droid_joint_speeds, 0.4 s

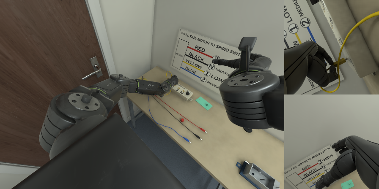R joints 148 4 -124 127 -133 69 25, 484 72 471, 63 68 -37, 75 -65 10, 81, tips 13 -10 103, 18 89 104, 3 90 105, -11 90 102, -24 88 86. L joints 47 39 -76 63 -41 -35 43, 687 342 73, 66 68 -33, -73 68 -5, 0, tips 14 -31 90, 16 -46 91, 6 -37 59, -9 -34 53, -18 -33 48. Torso joints 794. Camera 105 56 657, 42 45 -79, 72 -69 0

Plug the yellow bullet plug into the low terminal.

[0.00, 0.00, 0.00, 0.00, 0.00, 0.00, 0.00, 0.00, 0.000, 0.000, 0.000, 0.000, 0.000, 0.000, 0.000, 0.000, 0.000, 0.000, 0.000, 0.000, 0.000, 0.000, 0.000, -0.01, -0.03, 0.00, -0.06, -0.05, 0.02, 0.05, 0.99, 0.000, -0.001, 0.002, -0.001, 0.001, 0.005, 0.000, 0.000, -0.007, 0.000, 0.000, -0.006, -0.001, 0.000, -0.004, 0.000]
